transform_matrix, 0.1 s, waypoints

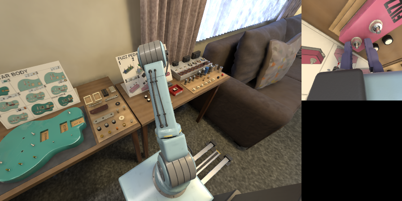R 570 -261 867, 0 1 -100, -83 56 1, 23. Camera 7 142 1448, 58 -37 -73, -54 -84 0
matrix: -0.559 -0.829 -0.003 0.570 -0.829 0.559 0.011 -0.261 -0.008 0.008 -1.000 0.867; gripper: 0.023

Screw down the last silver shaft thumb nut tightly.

matrix: -0.296 -0.955 -0.007 0.571 -0.955 0.296 0.007 -0.258 -0.005 0.008 -1.000 0.868
